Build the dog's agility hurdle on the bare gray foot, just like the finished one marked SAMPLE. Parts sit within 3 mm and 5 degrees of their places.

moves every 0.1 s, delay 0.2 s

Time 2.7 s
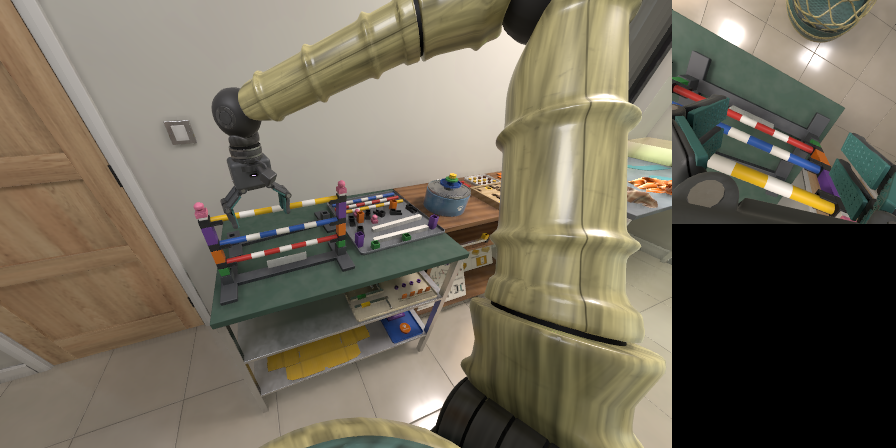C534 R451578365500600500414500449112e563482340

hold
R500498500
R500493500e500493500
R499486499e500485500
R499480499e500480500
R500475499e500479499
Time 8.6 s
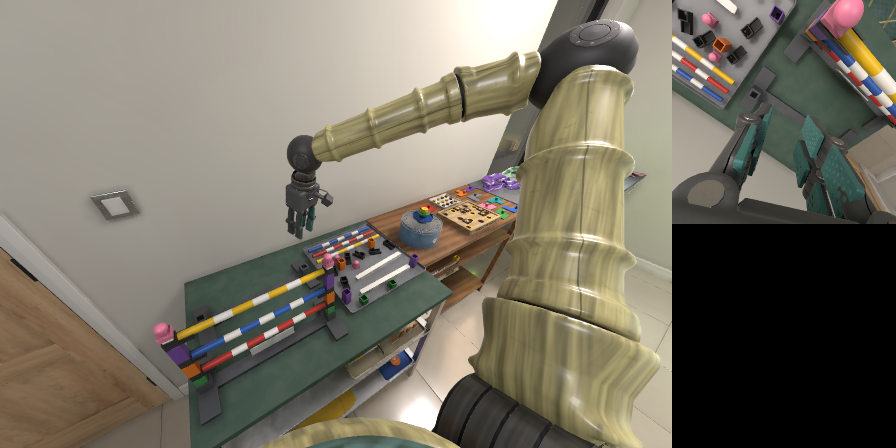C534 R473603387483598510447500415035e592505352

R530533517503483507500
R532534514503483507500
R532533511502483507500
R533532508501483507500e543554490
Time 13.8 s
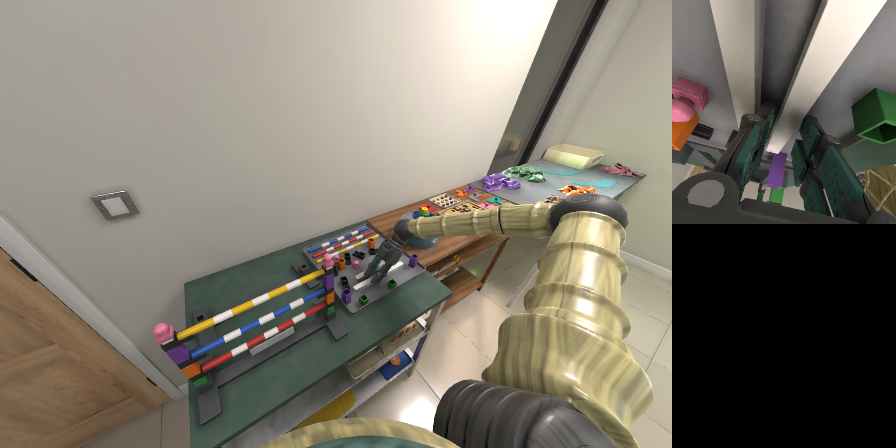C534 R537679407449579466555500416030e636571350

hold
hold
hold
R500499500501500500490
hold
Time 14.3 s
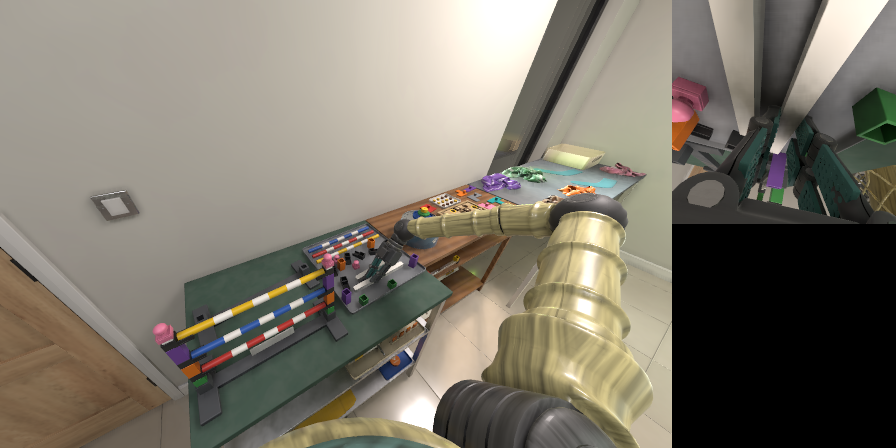C534 R537679407449579466555500416019e635571350

hold
hold
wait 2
R499490499
R499479499
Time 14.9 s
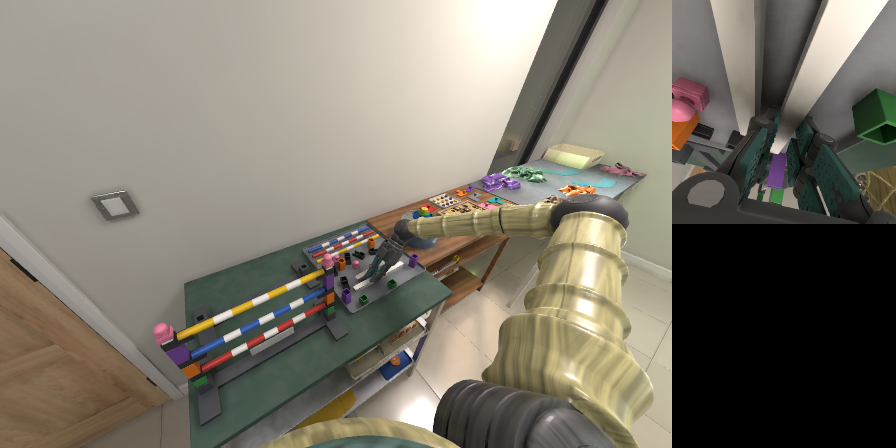C534 R537679407448579467555501416019e636571350

R500468499e512504488
R498461499
R492459500502500497500
R485463500504500492500
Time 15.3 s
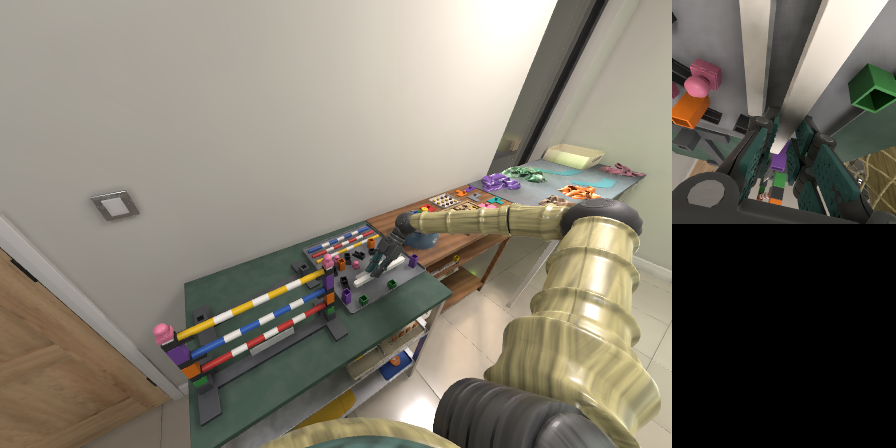C534 R537669407449579467555501416019e639572346

R477475501507499488500
R471487501509499486500
R468494500510499485500
R468496500510499485500
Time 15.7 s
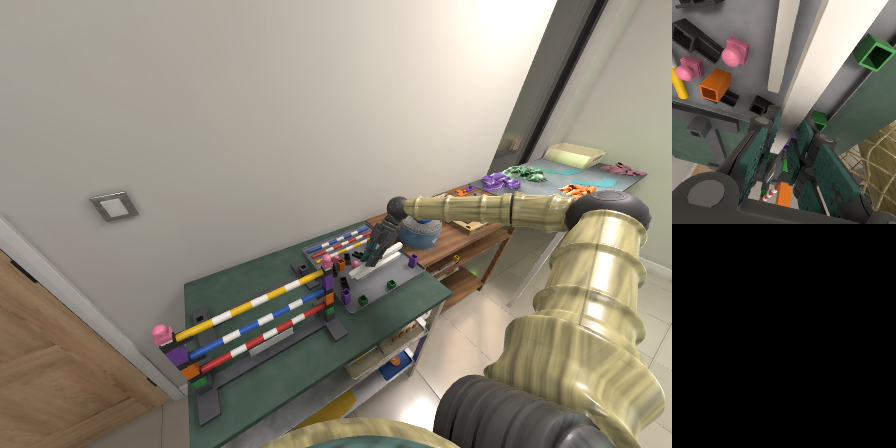C534 R529656407460588474555500417019e637567345

R468496500510499485500
R468495500510499485500
R469495501510500485500
R470494502511500485500
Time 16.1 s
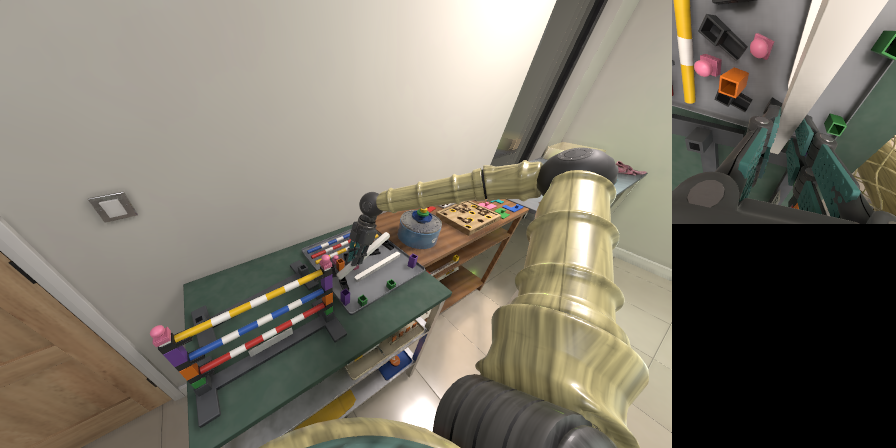C535 R516655407478596485556500417019e620549356

R471493503511499485500
R472493503510499486500e437467513
R471493502510499486500e435470510
R469491501510499485500e431471507
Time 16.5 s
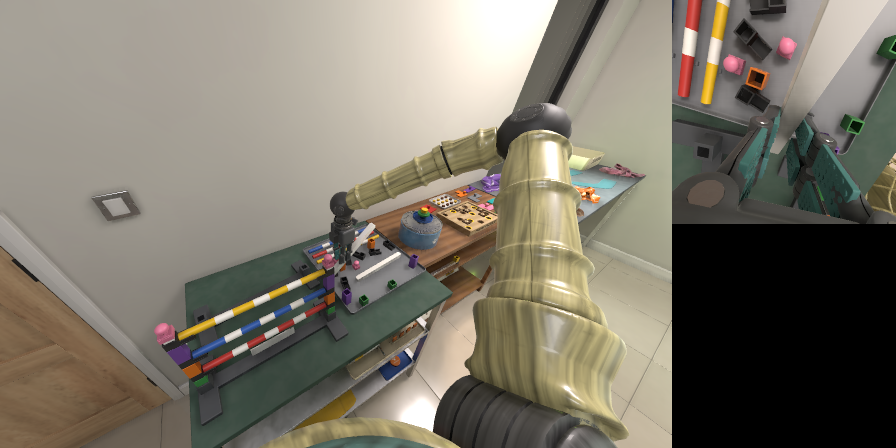C534 R503652409504600503557500418019e596530366

R468489500510499485500e428474505
R469490501511499485500e427478502
R470491503511500485500e428483499
R470492503511499485500
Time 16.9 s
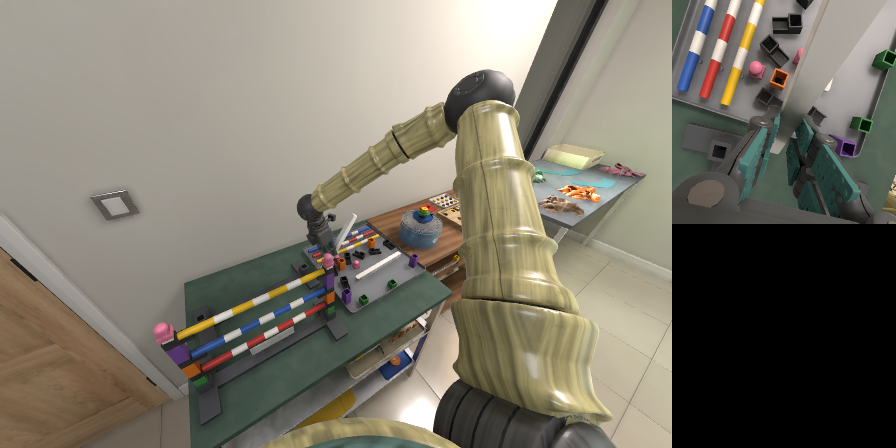C534 R489648410525595518558500419019e567517369

R469491503510499485500
R469491503510499486500
R469492504511499486500e433501490
R470494504511499486500e436506489
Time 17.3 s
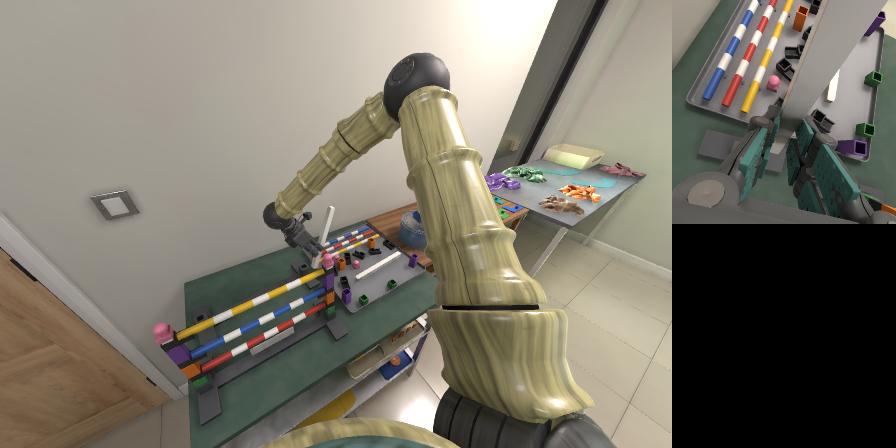C534 R476645411545583533559499419019e535511368

R473499504510499487500e441510490
R477503503508499489500e450513491
R485507502506500493500e465514495
R492510501503500496500e479512499
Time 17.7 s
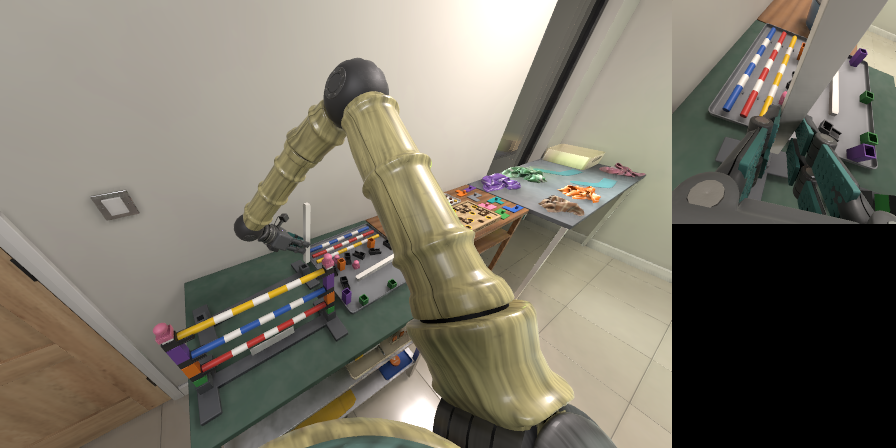C534 R464643413558568544560500420019e508513363

R498507501501499498500e491507501
hold
hold
hold
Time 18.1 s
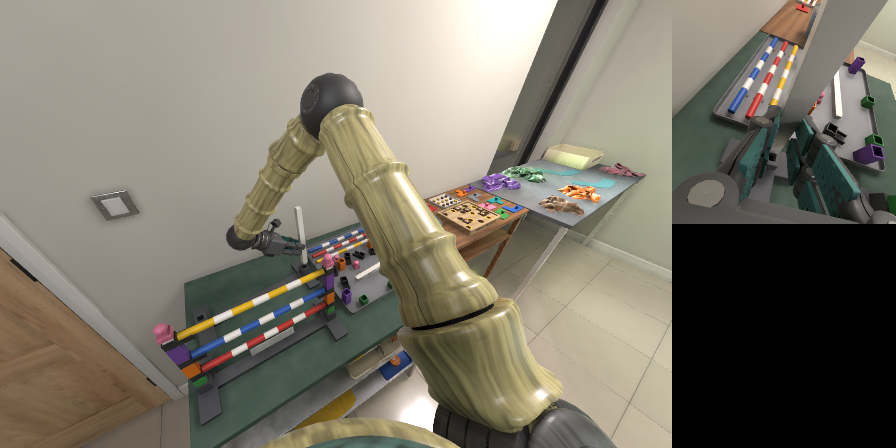C534 R460647413563561548560500420019e497518362

hold
hold
hold
R501500500
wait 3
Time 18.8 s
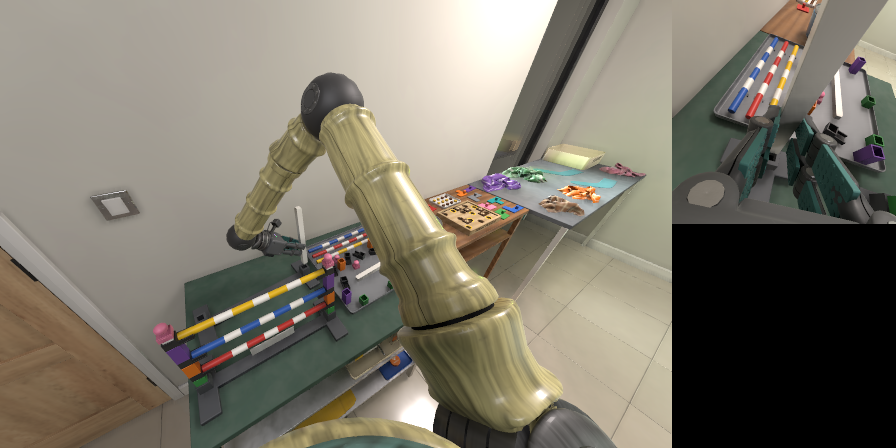C534 R460647413563561548561500420019e497518362

R498504498
R496508497
R497510498
R499509499
